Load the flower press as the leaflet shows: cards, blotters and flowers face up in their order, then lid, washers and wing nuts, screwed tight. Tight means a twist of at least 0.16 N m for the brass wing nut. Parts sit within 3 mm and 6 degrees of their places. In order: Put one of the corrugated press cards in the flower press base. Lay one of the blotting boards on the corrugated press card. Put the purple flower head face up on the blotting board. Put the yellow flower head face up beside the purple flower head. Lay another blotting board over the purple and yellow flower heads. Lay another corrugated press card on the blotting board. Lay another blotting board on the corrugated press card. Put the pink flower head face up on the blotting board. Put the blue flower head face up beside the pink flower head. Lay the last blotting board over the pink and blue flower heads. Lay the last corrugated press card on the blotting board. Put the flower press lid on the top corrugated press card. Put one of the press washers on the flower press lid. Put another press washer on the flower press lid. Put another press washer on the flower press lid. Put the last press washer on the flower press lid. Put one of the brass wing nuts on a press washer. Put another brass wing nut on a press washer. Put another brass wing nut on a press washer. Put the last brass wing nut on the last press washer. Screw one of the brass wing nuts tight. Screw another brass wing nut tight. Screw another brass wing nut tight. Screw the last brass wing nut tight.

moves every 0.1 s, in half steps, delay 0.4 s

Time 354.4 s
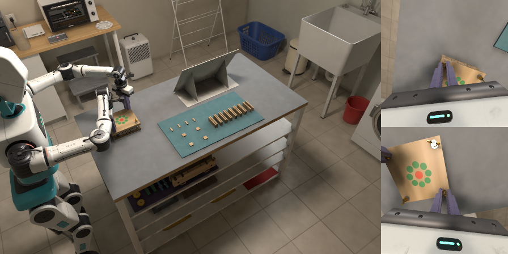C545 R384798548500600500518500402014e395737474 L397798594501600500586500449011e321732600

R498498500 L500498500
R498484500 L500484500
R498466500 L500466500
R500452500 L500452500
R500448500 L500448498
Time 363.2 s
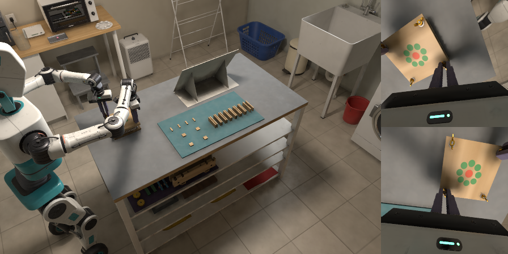C545 R414797564499600500460500592011e409732489 L367797577500600500400500494011e295735597

R500498500500610500500 L498500500502610500500
R500498500500612500500 L498500500502612502500
R500498500498612500500e498498502 L498500500500612502500
R500498500500612500500 L498500500500610502500
R500498500500612500500 L498500500500610500500
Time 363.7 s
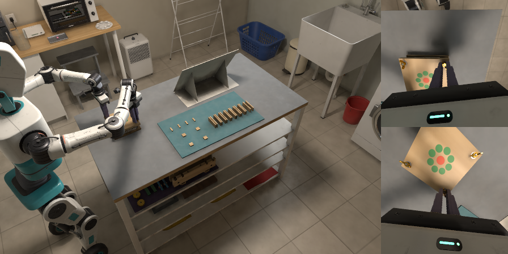C545 R414797564500600500559500581011e410733489 L367797577501600500445500584011e295733597

R500498500500610500500 L498500502500612500500
R500498500498610500500 L498500502502612502500
R500500500500612500500e500500502 L498500502502612502500
R500498500500612500500 L498500502502612500500
R500498500500612500500 L498500502500610500500
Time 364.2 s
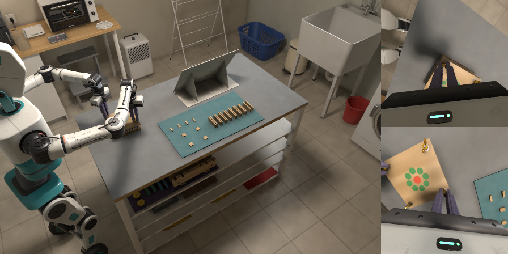C545 R414797564500600500599500489011e409734489 L367797577501600500545500589011e295732597

R500500500500612500500 L498500502500610502500
R502500500500610500500 L498500502502612500500
R502498500500610500500e500500502 L500500502502612500500
R502498500498612500500 L500500502502610500500
R502498500500612500500 L500500502502610500500
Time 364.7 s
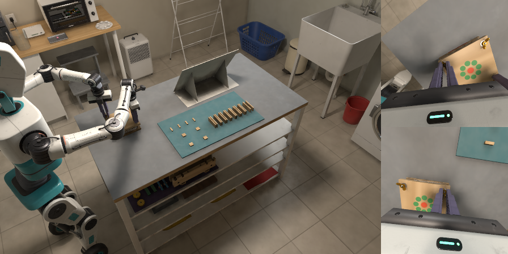C545 R413797564500600500540500408011e409736490 L367797577500600500600500506011e294731597

R500498500500612498500 L500500502500612500500
R500500500500612500500e500500502 L500500500500612502500
R500500500500604500500 L500500500502604500500
R500500500500564500500 L500500500502564500500
R500498500500522500500 L500500500500524500500
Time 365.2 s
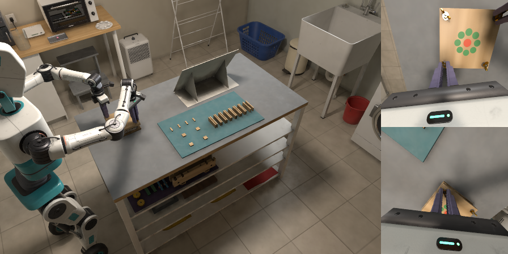C545 R413797564500600500441500420011e409738490 L367797577500600500555500417011e294730597

hold
hold
hold
hold
hold
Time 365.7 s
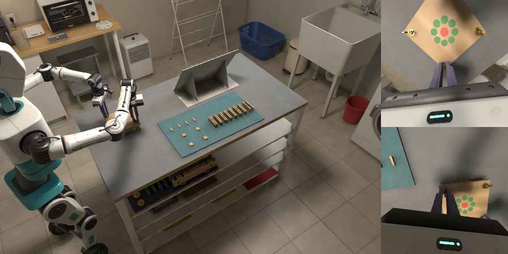C545 R413797564500600500403500477011e408738490 L367797577500600500487500401011e295729597

hold
hold
R500496500500500500531 L500500500500500500531
hold
hold
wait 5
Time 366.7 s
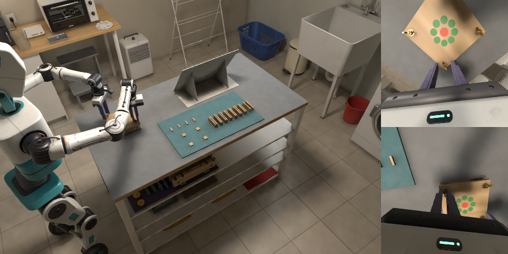C545 R414797565500600500403500477023e408738490 L367797577500600500487500401042e295729597

R500502500500476500500 L500500500500474500500
R500502500500432500500 L500500500500430500500
R500500500500400500500 L500500500500400500500
R500500500500390500500 L500500500500390500500
R500500500500388500500e502488500 L500500500500388500500
R500500500500388500500 L500500500500388500500
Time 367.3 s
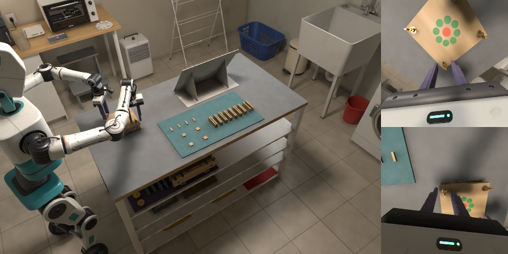C545 R414797564500600500407500464042e408738490 L367797577500600500502500400042e295729597

R500498500500390500500 L500500498500390498500
R500500500500390500500 L500500498500390498500
R500500500500388500500 L500500500500388500500
R500500500500388500500e502488500 L500500500500388500500
R500500500500390500500 L500500500500390498500
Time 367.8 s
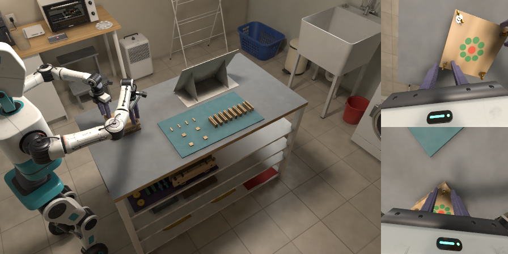C545 R413797564500600500483500401042e409736490 L367797577500600501587500450042e295730597

R500500500500390500500 L500500500500390498500
R500500500500388500500 L500500500500388500500
R500500500500388500500 L500500500498388500500
R500500500500390500500e500492502 L500500500500390500500
R500500500500390500500 L500500502500390500500
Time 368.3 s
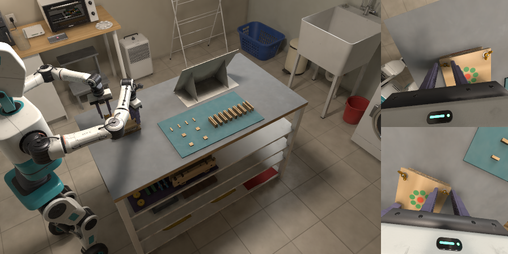C545 R413797564500600500577500436042e409734490 L367797577500600501587499550042e295731597

R500500500500388500500 L500500500500390498500
R500500500500388500500 L500500500500388498500
R500500500500390500500e502492496 L500500500500388500500
R500500500502390500500 L500500500500390500500
R500500500502388500500 L500500500500390500500
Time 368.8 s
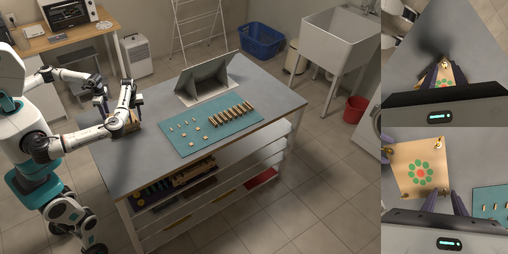C545 R414797564499600500594501535042e409733490 L367797577500600500500500600042e295732597

R500500500500388500500 L500498500500388500500
R500500500500390500500 L500500500500388500500
R500500500500390500500e500494502 L500500500500390500500
R500500500500388500500 L500500500500390500500
R500498500500388500500 L500500500500388500500
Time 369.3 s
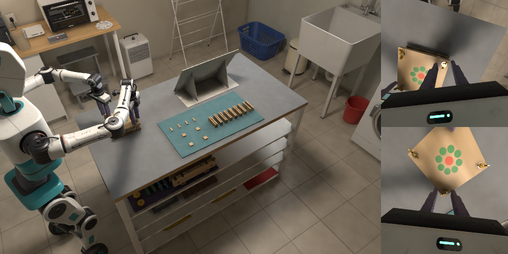C545 R413797564500600500516500599042e409733489 L367797577500600500413500550042e295734597

R500500500500390500500e502492496 L500502500500388500500
R500500500500390500500 L500500500500390500500
R500500500500414500460 L500500498500414500460
R500500500500458500460 L500498498500458500460
R500500500500490502460 L500500500500490500460
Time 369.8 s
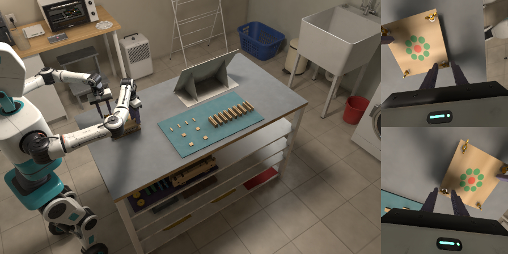C545 R413797564500600499423500564042e409732490 L367797577500600500414500450042e295735597

hold
R500500500500500500472 L500500500500500500474
L500500500
hold
hold
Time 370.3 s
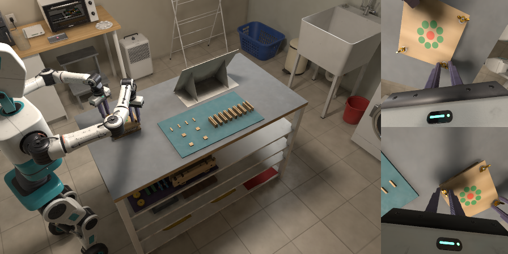C545 R413797564499600500402500519019e409731490 L367797577500600500448500414016e295737597

R500502500500526500500 L500500500500526500500
R500502500500570500500 L500500500500570500500
R500502500500600500500 L500500500500600500500
R500502500500610500500e500500500 L500500500500610500500
R500502500500612498500 L500500498500612502500
R500502500500612498500 L500500498500612502500
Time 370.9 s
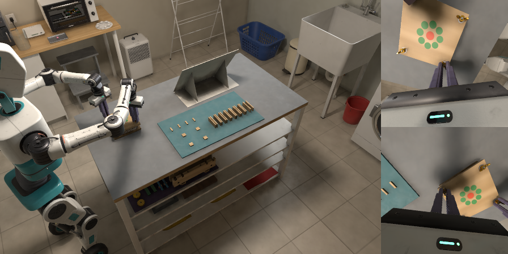C545 R414797564500600500404500526011e409731490 L367797577500600500442500419011e295737597

R500502500500612500500 L498500498500612500500
R500502500500612500500e500500502 L498500498500610500500
R500502500500612500500 L498500498500610502500
R500502500500612500500 L498500498500612502500
R500502500500612500500 L498500498500612502500
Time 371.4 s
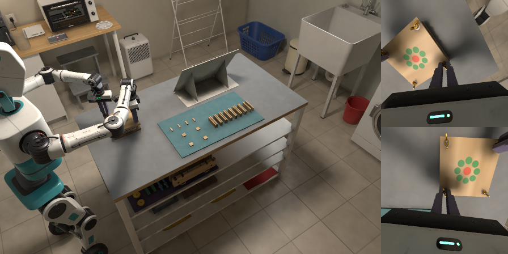C545 R414797564500600500470500595011e409732489 L367797577500600501400500505011e295734597

R500502502500612500500e498502504 L498500498500612502500
R500502502500612500500 L498500500500612502500
R500502502500612500500 L498500500500612502500
R500502502500612500500e500500500 L498500500500610502500
R500502502500612500500 L498500500500610502500
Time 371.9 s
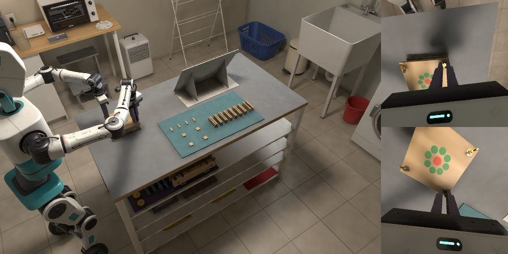C545 R414797564500600500568500573011e409733489 L367797577501600501454500589011e295733597

R500502502500612500500 L498500500500612502500
R500502502500612500500 L498500500500612502500
R500502502500612500500 L498500502500612502500
R500502502500610500500 L498500502500612502500
R500502502500610500500e500500498 L498500502502610500500
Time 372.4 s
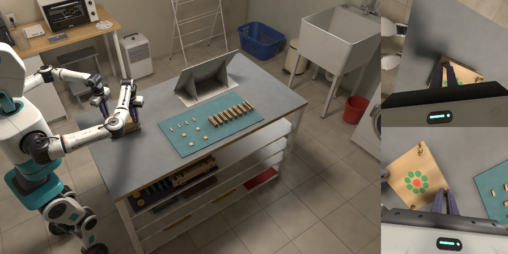C545 R414797564500600500597500477011e409734490 L367797577501600500554499584011e295732597

R500502500500612500500 L498500502502610500500
R500502500500612500500 L498500502500612502500
R500502500500612500500 L498500502500612502500
R500502500500612500500 L498500502502610500500
R500502500500612500500e498506504 L500500502502610500500
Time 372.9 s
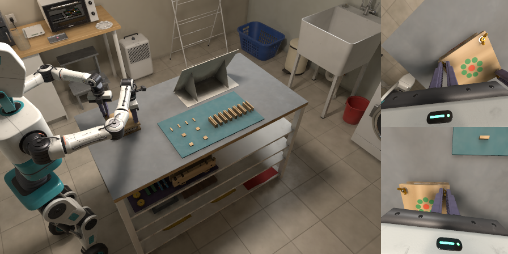C545 R413797564500600500529500404011e409735490 L367797577500600500600500495011e295731597

R500502500500612500500 L500500502500612500500
R500502500500612500500 L500500502500612500500
R500502500500586500500e500502502 L500500500502586500500
R500502500500542500500 L500500500502542500500
hold
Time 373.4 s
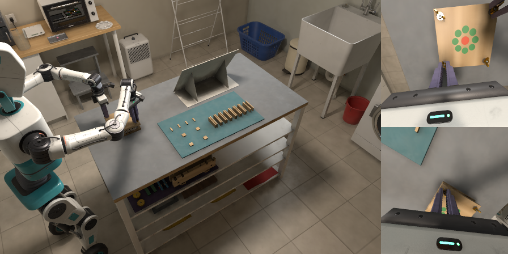C545 R413797564500600500431500428011e409737490 L367797577500600500546500411011e295730597

hold
R500502500500500500531 L500500500500500500531
hold
hold
hold
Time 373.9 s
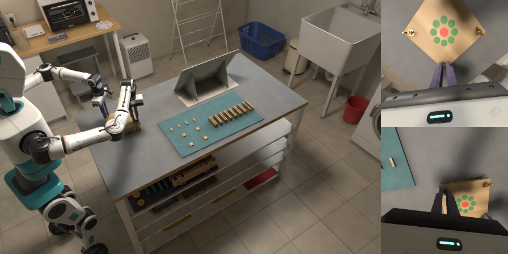C545 R414797564500600500402500480011e408738490 L367797577500600500487501401011e295729597

hold
R500498500
R500498500500492500500 L500500500500492500500
R500498500500454500500 L500500500500452500500
R500500500500412500500 L500500500500412500500
R500500500500392500500 L500500500500394500500
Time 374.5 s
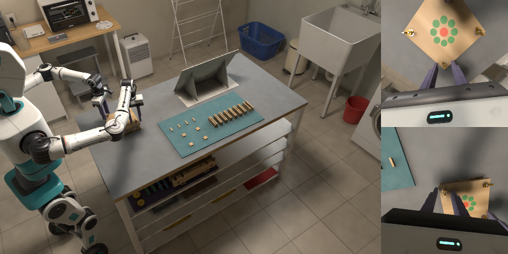C545 R413797564500600500402500480042e408738490 L367797577500600500487500401042e295729597

R500500500500388500500 L500500500500390500500
R500500500500388500500e502488502 L500500500498388500500
R500500500500390500500 L500502500498388498500
R502500500500390500500 L500502500500388500500
R500500500500388500500 L500500500500390500500
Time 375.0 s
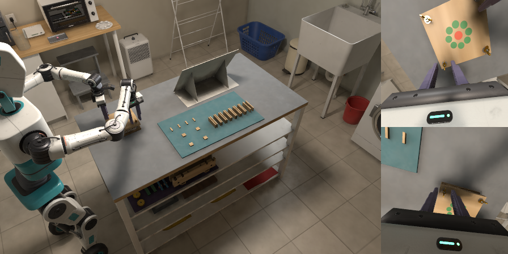C545 R413797564500600500427500432042e409738490 L367797577500600501541501409042e295730597

R500500500500388500500e502490500 L500500500500390500500
R500500500500390500500 L500500500500388500500
R500500500500390500500 L500500500500388500500
R500500500500388500500 L500500500500390498500
R500500500500388500500 L500500500500390498500
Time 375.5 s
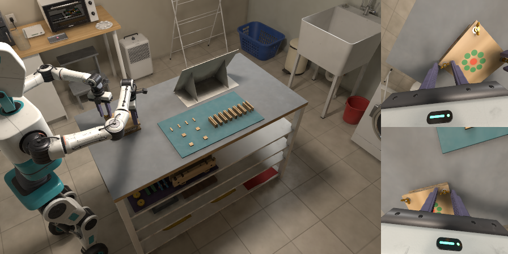C545 R414797564500600500523500403042e409736489 L367797577500600500599500490042e295730597

R500500500500390500500e500490504 L500500500500388500500
R500500500500390500500 L500500500500388500500
R500500500500388500500 L500500500500390500500
R500500500500388500500 L500500500500390500500
R500500502500390500500e500492498 L500500500500388500500
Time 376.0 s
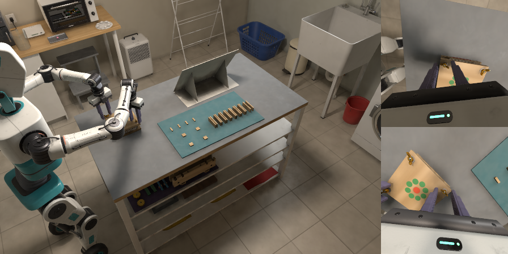C545 R414797564499600500596501471042e409735489 L367797577500600500559500581042e294732597

R500500502502390500500 L500500500500388500500
R500500500502388500500 L500500500500390500500
R500500498500388500500 L500500500500390500500
R500500500500390500500e500494500 L500500500500388500500
R500500500500390500500 L500500500500388500500
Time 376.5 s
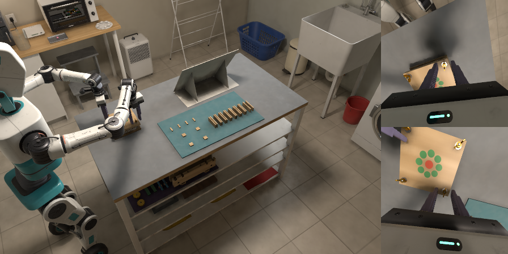C545 R414797564499600499573501568042e409733490 L367797577500600500459500591042e295733597

R500498500500390500500 L500500500500390500500
R500500500500388500500 L500500500500390500500
R500500500502388500500e502496500 L500500500500390500500
R500502500502390500500 L500500500500388500500
R500500500500398500460 L500500500500396500460
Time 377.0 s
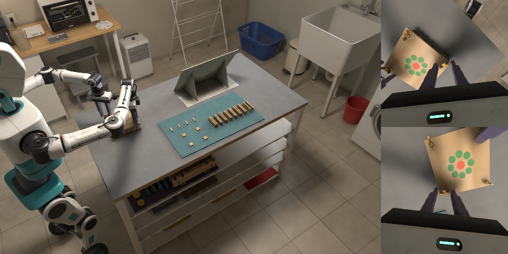C545 R414797564499600500477500597042e409732490 L367797577500600500400500510042e295734597

R500500500500434500460 L500500498500436500460
R500500500500476500460 L500500500500478500460
R500500500 L500500500500496500472
R500500500500500500470
hold
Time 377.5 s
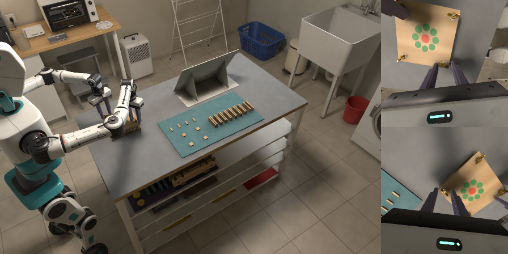C545 R413797564500600500405500532042e409732490 L367797577500600500440500420042e294736597

R500500500500508500500 L500500500500508502500
R500500500500548500500e500496502 L500502500500548502500
R500500500500588500500 L500502500500590500500
R500500500500608500500 L500502500500608500500
R500500500500612500500e500502502 L500502500500610500500
